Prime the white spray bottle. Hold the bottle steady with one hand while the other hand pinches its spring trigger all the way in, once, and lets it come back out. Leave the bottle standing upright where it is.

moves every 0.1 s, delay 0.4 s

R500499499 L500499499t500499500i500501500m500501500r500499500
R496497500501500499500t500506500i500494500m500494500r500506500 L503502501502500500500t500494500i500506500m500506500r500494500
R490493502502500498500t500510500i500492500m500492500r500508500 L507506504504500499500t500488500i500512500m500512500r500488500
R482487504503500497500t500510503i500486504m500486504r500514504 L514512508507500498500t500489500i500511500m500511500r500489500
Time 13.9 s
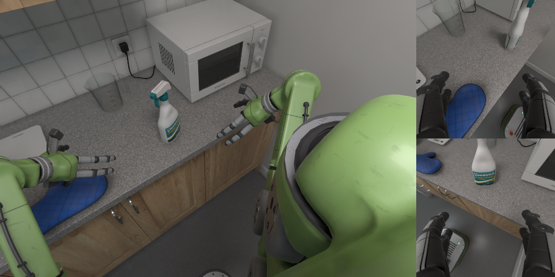C553 R523637371443579523541503591126t518426647i518574647m482574647r482426647e541618288 L415637334512575565598503479126t518574647i518426647m482426647r482574647e443623234

R475481506504500496500t500499500i500500499m500500499r500500499 L519516511511500497500t500492502i500513503m500513503r500487503
R468475508505501494500t500500499i500498499m500498499r500502499 L525522512514500496500t500504500i500501500m500501500r500499500
R463470507506501493500t500499498i500501498m500501498r500499498 L530525512517500495500t500502499i500500499m500500499r500500499
R459467506506500493500t500503499i500499499m500499499r500501499 L533527513518500495500t500500498
R457467506506500493500t500509502i500487502m500487502r500513502 L534527514519500495500t500496500i500501500m500501500r500499500
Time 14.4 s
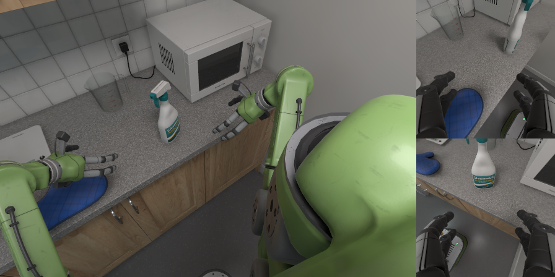C553 R517633373446580526541497591112t518435649i518563649m482563649r482437649e540618289 L420641338514569571598503479107t518562647i518439647m482439647r482561647e446627231

R456471507506501493500t500522502i500468501m500468501r500532501 L535527517518500495500t500483502i500523501m500523501r500477501
R455476508506501493500t500500499i500502499m500502499r500498499 L536528521518500495500t500499500i500499500m500499500r500501500
R457483509505500493500t500493498i500511498m500511498r500489498e478494519 L535526524516500496500i500496499m500496499r500504499e503508497
R460490509504500494500 L532524525514500496500
R467496508504500496500 L527519525511500497500
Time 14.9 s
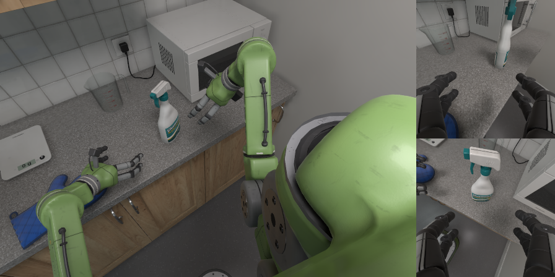C553 R496617378458583535540483590093t518444648i518552649m482552649r482448649e532612296 L437654347518543588598501479099t518559647i518444648m482444648r482556648e454637221

R473499506503500497500 L522515522509500498500
R482501504502500498500 L516510517507500498500i500499500m500499500r500501500
R488501502502500499500 L511507511505500499500
R493500501 L507504506
hold
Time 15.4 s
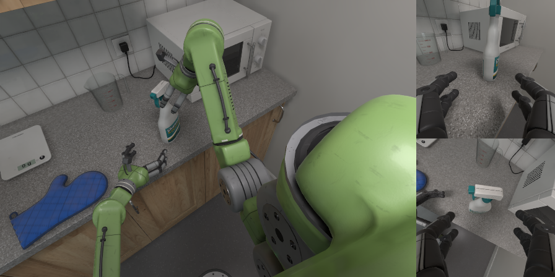C553 R477613382466585541538473588110t518437647i518563647m482563647r482437647e522610302 L452665360520522596598500480105t518561646i518440647m482440647r482560647e455641225

hold
R500499498
hold
R500499498
R500499497 L500498498
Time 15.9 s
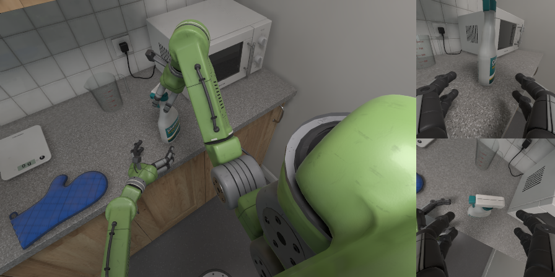C553 R473613383467584542538471588110t518437647i518563647m482563647r482437647e520610303 L455667363520517596598500480106t518561646i518439647m482439647r482561647e455642228

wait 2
L501498500
R501498498 L503497506
R501497499 L506496513500500499500
R502496499 L510495522
R503496499 L512497528
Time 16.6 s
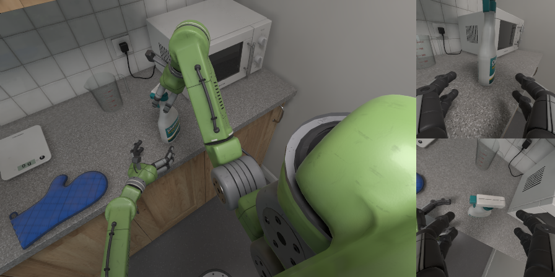C553 R473613383467584542538471588110t518437647i518563647m482563647r482437647e520610303 L455667363520517596598500480106t518561646i518439647m482439647r482561647e455642228

R503495498500501499500 L511499533
R502495498 L510502535
R502496498 L508502534
R502497498 L507503531
R502497498 L506503526
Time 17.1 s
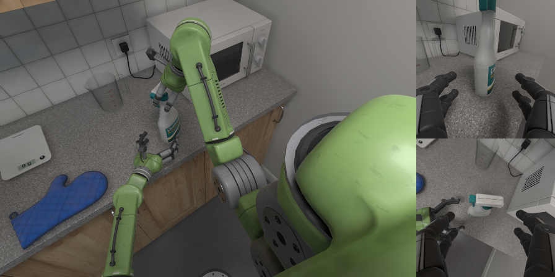C553 R474612383468584543538471588110t518437647i518563647m482563647r482437647e520609303 L459666376520517596598499480106t518561646i518439647m482439647r482561647e455639240

R501497498 L505502521
L503501514
R500498498 L502500509
L501500504
hold
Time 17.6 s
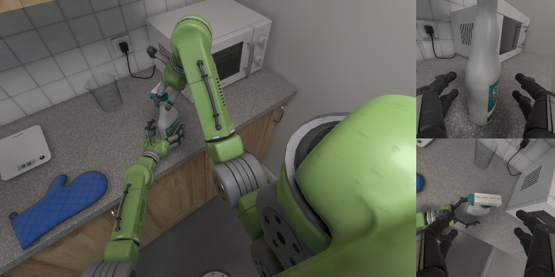C553 R475611382468585543539471587110t518437647i518563647m482563647r482437647e520608303 L463668391520517596598500480106t518561646i518439647m482439647r482561647e455632258

hold
hold
hold
hold
R500499498
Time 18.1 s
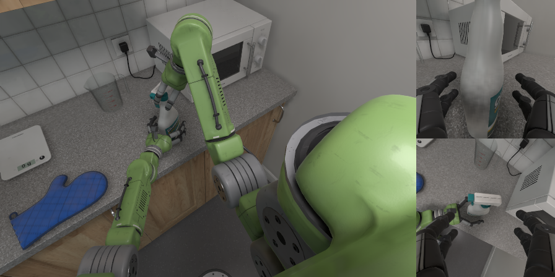C553 R475610383468585543539471587110t518437647i518563647m482563647r482437647e520608303 L463668394520517596598500480106t518561646i518439647m482439647r482561647e455629262

L500498497
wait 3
Lt500496500i500502500m500502500r500498500
Lt500494500i500505500m500505500r500495500
hold
Li500505500m500505500r500495500
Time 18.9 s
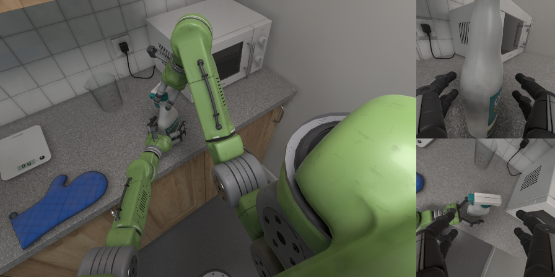C553 R475610382468585543539471587110t518437647i518563647m482563647r482437647e520608303 L463668394520517596598500480105t518560646i518440647m482440647r482560647e455629262

Li500505500m500505500r500495500
Lt500499500i500505500m500505500r500495500
Lt500498500i500505500m500505500r500495500
Lt500497500i500505500m500505500r500495500
Lt500496500i500505500m500505500r500495500
Lt500496500i500505500m500505500r500495500
Lt500496500i500505500m500505500r500495500
Lt500496500i500505500m500505500r500495500
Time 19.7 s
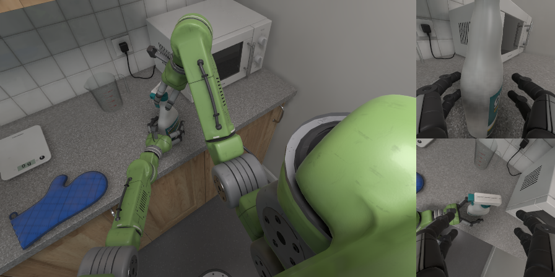C553 R475610382468585543539471587110t518437647i518563647m482563647r482437647e520608303 L463668394520517596598500480088t518554646i518450647m482450647r482550647e455629262

Lt500496500i500505500m500505500r500495500
Lt500496500i500505500m500505500r500495500
Lt500496500i500505500m500505500r500495500
Lt500496500i500505500m500505500r500495500
Lt500495500i500505500m500505500r500495500
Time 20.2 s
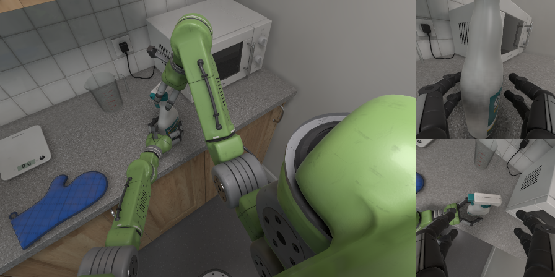C553 R475610382468585543539471587110t518437647i518563647m482563647r482437647e520608303 L463668394520517596598500480075t518547646i518457647m482457647r482543647e455629262

Lt500495500i500505500m500505500r500495500
Lt500495500i500505500m500505500r500495500
Lt500495500i500505500m500499500r500495500
Lt500495500i500501500m500499500r500499500
Lt500495500r500500499
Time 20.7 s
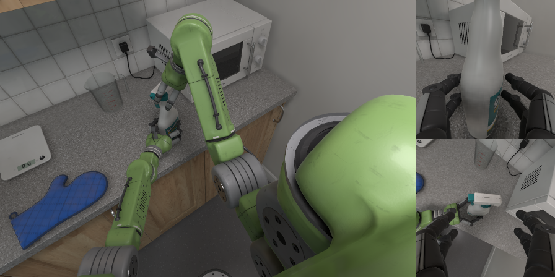C553 R475610382468585543539471587110t518437647i518563647m482563647r482437647e520608303 L463668394520517596598500480061t518541646i518464647m482463647r482536647e455629262

Lt500495500
Lt500489498i500519496m500518497r500482496
Lt500477494i500537488m500536489r500465489
Lt500467488i500549477m500549479r500454480
Li500547478m500546480
hold
Lt500467488i500546479r500454480
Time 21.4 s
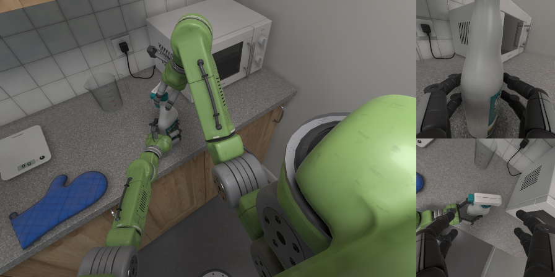C553 R475610382468585543539471587110t518437647i518563647m482563647r482437647e520608303 L463668394520517596598500480052t518534646i518466647m482464647r482533646e455629262

hold
hold
R498505502500499501500
R497512507500497501500
R494520510500497501500
R491524512500498501500
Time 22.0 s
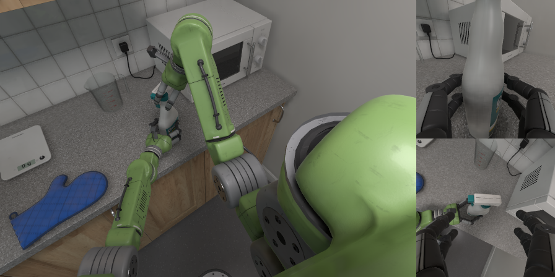C553 R475610382468585543539471587110t518437647i518563647m482563647r482437647e520608303 L463668394520517596598499480050t518533646i518468646m482466646r482533646e455629262

R489526512500499501500
R489525511
R490522509
R492517507
R495512505
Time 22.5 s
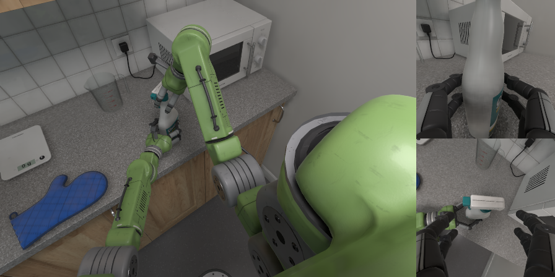C553 R471621388465584541536472589110t518437647i518563647m482563647r482437647e520612305 L463668394520518596598499480050t518533646i518468646m482466646r482533646e455629261

R496508502
R498504500
hold
hold
hold
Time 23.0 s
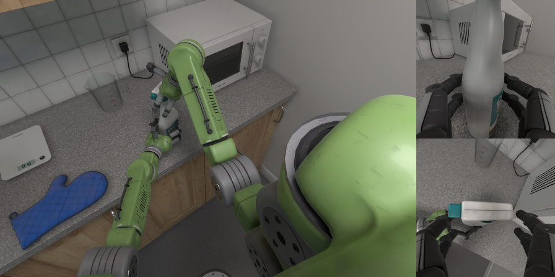C553 R468630392465584541536472589110t518437647i518563647m482563647r482437647e519615306 L463668394520517596598499480050t518533646i518468646m482466646r482533646e455629261

Rt500507500i500494500m500494500r500506500
Rt500513500i500489500m500489500r500511500
Rt500512500i500488500m500488500r500512500
Rt500508500i500488500m500488500r500512500
Ri500488500m500488500r500512500
Rt500498500i500499500m500488500r500512500
Rt500491500i500501500m500488500r500512500
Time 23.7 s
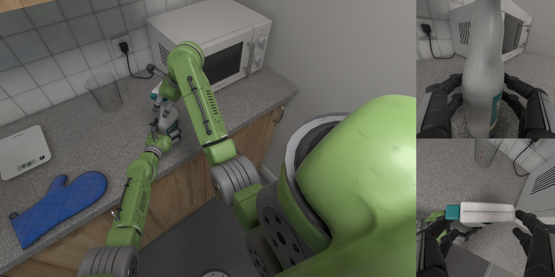C553 R468630393465584541536472589094t518446647i518556647m482556647r482444647e519615306 L463668394520517596598499480050t518533646i518468646m482466646r482533646e455629261

Rm500488500r500512500
Rm500488500r500512500
Rm500488500r500512500
Rt500507500i500498500m500499500r500501500
Rt500522499i500478499m500485495r500515495
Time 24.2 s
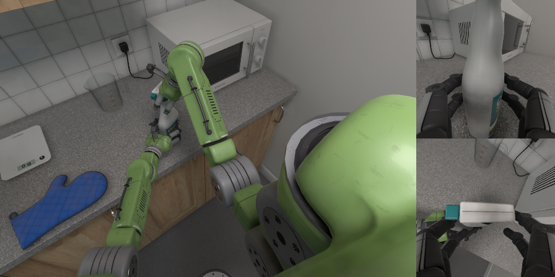C553 R468630393465584541536472589091t518444647i518551646m482539647r482461647e519615306 L463668394520517596598499480050t518533646i518468646m482466646r482533646e455629261

Rt500535496i500459493m500470487r500530487
Rt500538492i500448486m500459479r500541479
Rt500534493i500449486m500472485r500528485
Rt500537490i500444481m500478490r500522490
Ri500445481m500478490r500522490
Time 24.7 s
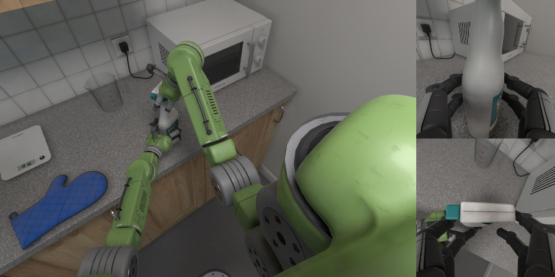C553 R468630393465584541536472589082t518451647i518549646m482523645r482477645e519615306 L463668394520517596598500480050t518533646i518468646m482466646r482533646e455629261

Rm500478489r500522489
Rt501534490i500446482m500477486r500523486
hold
hold
Rt500518497i500471496m500488494r500512494
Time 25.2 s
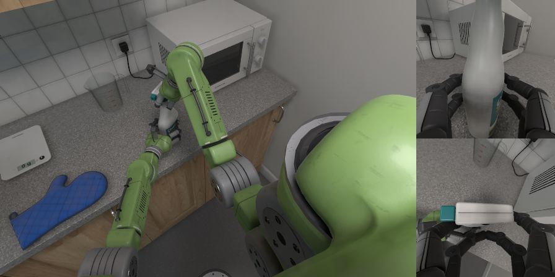C553 R468630393466584542536470588069t517460646i518545646m482505640r482495640e519616306 L463668394520517596598500480050t518533646i518468646m482466646r482533646e455629261

Rt499500500i500500501m500499500r500501500
Rt500499500i500501500m500501500r500499500
Rt500499500m500501500r500499500
Rt500502500i500497500m500501500r500499500
Rt500502500i500498500m500502500r500498500
Rt500497500i500503500m500516503r500484503
Rt500491500i500509500m500530505r500470505
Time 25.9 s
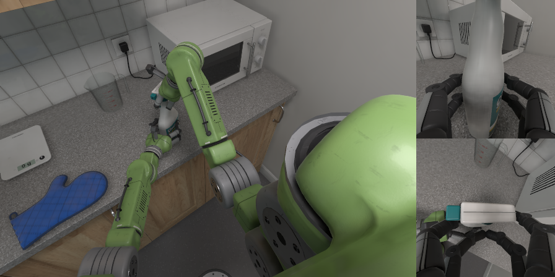C553 R467630392465584541536471589081t518454646i518551646m482507641r482493641e519616306 L463668394520517596598500480050t518533646i518468646m482466646r482533646e455629261

Rt501485500i500517500m500541505r500459505
Rt501482499i500518500m500538503r500462503
Rt501486499i500515500m500530500r500470500
Rt500494500i500506500
Rt500500501i500500501
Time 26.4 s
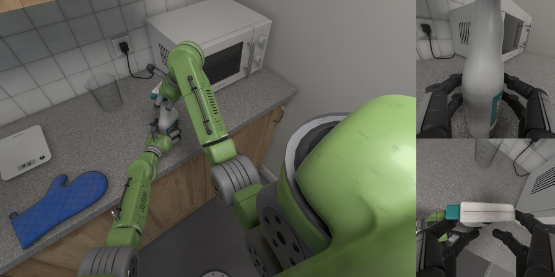C553 R468630393465584541536472589101t518444647i518560646m482533646r482467646e519615306 L463668394520518596598499480050t518533646i518468646m482466646r482533646e455629262

Rt500504501i500496501
Rt500505500i500495500m500502500r500498500
Rt500504500i500495500
Ri500495500
Ri500496500
Ri500496500
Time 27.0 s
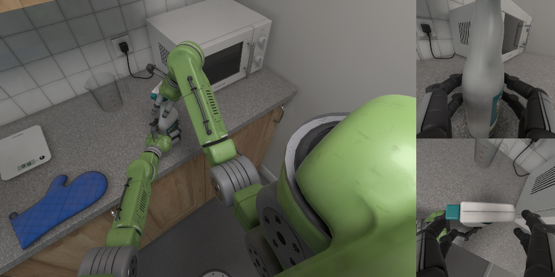C553 R468630393465584541536472589117t519436646i518568647m482563646r482437646e519615306 L463668394520518596598499480050t518533646i518468646m482466646r482533646e455629261

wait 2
R503493495 Lt500483495i500525493m500524494r500475493
R506486491e501499501 Lt500501500i500501500m500501500r500499500
R510478486 Li500499500m500499500r500501500
R512473482 Lt500501500i500499500m500499500r500501500
R516469476 Lt500501500i500499500m500499500r500501500
R518469472 Lt500502500i500498500m500498500r500502500
R519470469 Lt500509500i500491500m500492500r500509500
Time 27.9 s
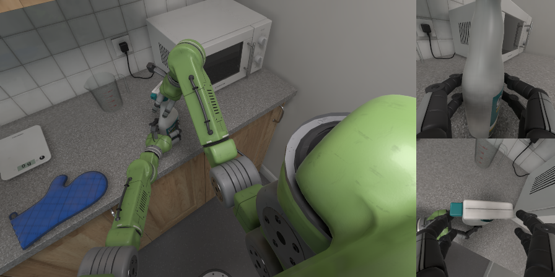C553 R469626390465584541536472589111t519436647i518563647m482564646r482436646e520615305 L463668394520518596598500480053t518535646i518466646m482465646r482534646e455629261

R518473468 L499498497t500513500i500485500m500486500r500514500
R517478471 L498497490t500517500i500482500m500483500r500517500
R514483475 L496497481t500517500i500482500m500482500r500518500
R511488479 L493496470i500487500
R508491484 L491493461r500508500
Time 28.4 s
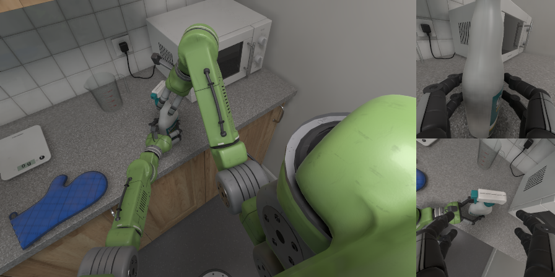C553 R478611378465584542536471589111t519436647i518563647m482564646r482436646e524610298 L463668394520517596598500480065t518541646i518461646m482459646r482540646e455629261

R504495490 L490491453i500497500
Re497507509 L491490449
L491490449e501515448
L492490452
L494492458
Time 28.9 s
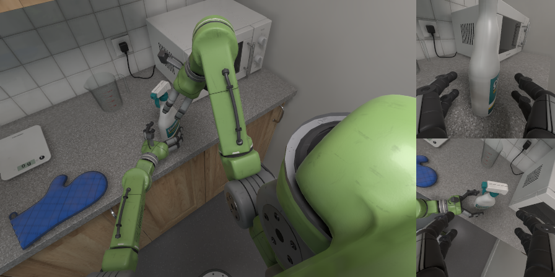C553 R484605368465584541536471589111t519436647i518563647m482564646r482436646e527607292 L460666381520518596598500480105t518560647i518440647m482440647r482560646e455638243

L496491463
L497493471501501500500
L498494479
L499496489
hold
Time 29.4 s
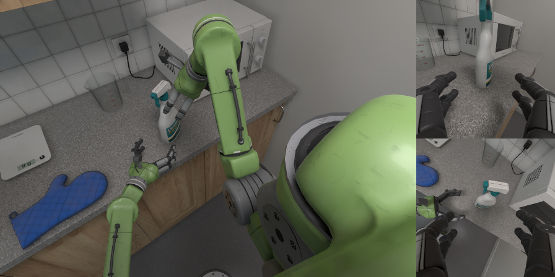C553 R484604368465584541536472589111t519436647i518563647m482564646r482436646e526609295 L457662358520518596598500480105t518560647i518439647m482439647r482561646e457643219

hold
L500500499
hold
hold
hold
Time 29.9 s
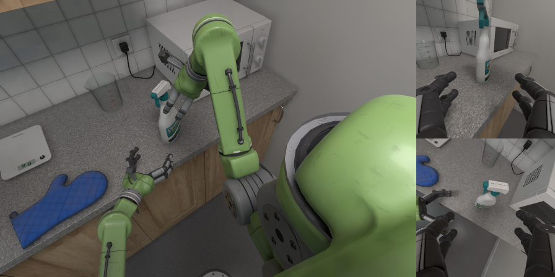C553 R484604368465584541536472589111t519436647i518563647m482564646r482436646e526609295 L456660351520517596598500479105t518560647i518439647m482439647r482561646e457643215

hold
hold
hold
hold
hold
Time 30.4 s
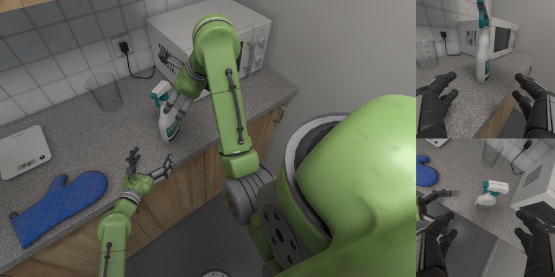C553 R484604368465584541536472589111t519436647i518563647m482564646r482436646e526609295 L456660350521517596598500479105t518560647i518439647m482439647r482561646e457643214

hold
hold
hold
hold
hold
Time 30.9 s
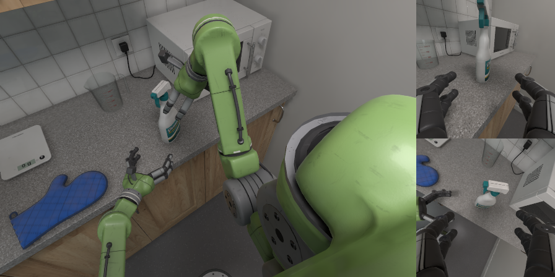C553 R484604368465584541536472589111t519436647i518563647m482564646r482436646e526609295 L456660350521517596598500479105t518560647i518439647m482439647r482561646e457643214

hold
hold
hold
hold
hold
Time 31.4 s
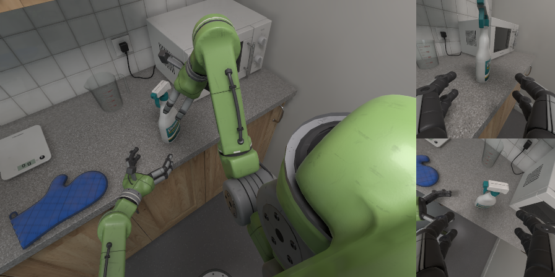C553 R484604368465584541536472589111t519436647i518563647m482564646r482436646e526609295 L456660350521517596598500479105t518560647i518439647m482439647r482561646e457643214

done
